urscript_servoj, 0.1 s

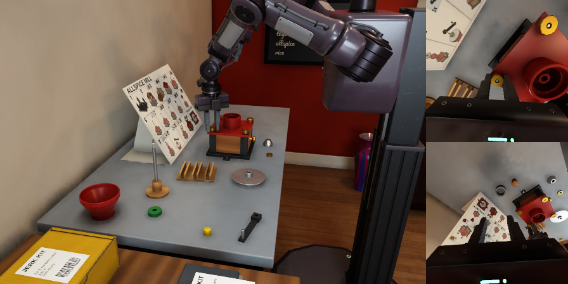R joints 144 66 -123 110 -81 25 80, 479 -297 302, 24 20 -95, -79 60 -7, 40. L joints 118 0 -131 87 -50 30 -60, 498 -3 107, -1 0 -100, -84 -54 1, 23. Torso joints 703. Base. Camera 252 1127 553, 19 -90 -40, -98 -21 -1
servoj([2.5203, 1.1449, -2.1544, 1.9135, -1.4052, 0.4287, 1.4006]) # right
rq_move(162) # right
servoj([2.0531, 0.0037, -2.2882, 1.5207, -0.8767, 0.5218, -1.0434]) # left
rq_move(201) # left
set_torso([0.703])
set_base([0.000, 0.000, 0.0000])

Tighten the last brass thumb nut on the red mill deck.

servoj([2.0501, 0.0074, -2.2823, 1.5255, -0.8832, 0.5066, -1.5500]) # left
rq_move(255) # left
set_base([0.000, 0.000, -0.0002])
